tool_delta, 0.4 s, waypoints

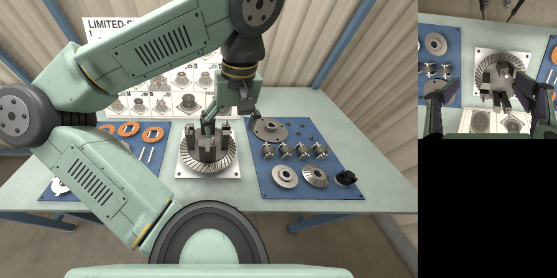R 55 269 262, 0 100 0, -100 0 -9, 102. Base. Head 0 50. Camera 459, 0 77 64, 100 0 0

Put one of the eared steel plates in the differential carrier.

R468618500499500477447
